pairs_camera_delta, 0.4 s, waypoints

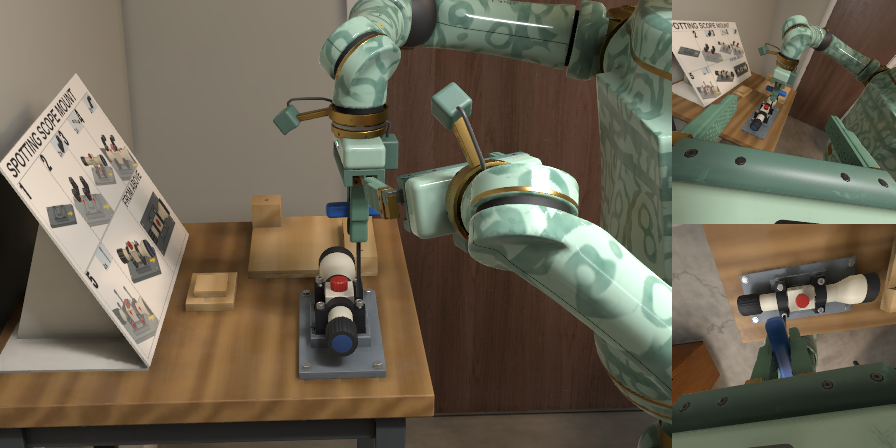R 26 5 1345, -1 93 37, -11 -37 92, 15. L 91 -42 1015, -22 -19 96, 96 -20 18, 110. Base. Camera 666, -1 -93 -37

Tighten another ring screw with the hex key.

R: position x=+1 y=+0 z=-1 rotation rx=-0.6 ry=-51.8 rz=-20.8 grip=-15 | L: position x=+0 y=+0 z=+0 | base forward=+0 left=+0 turn_left=+0.0
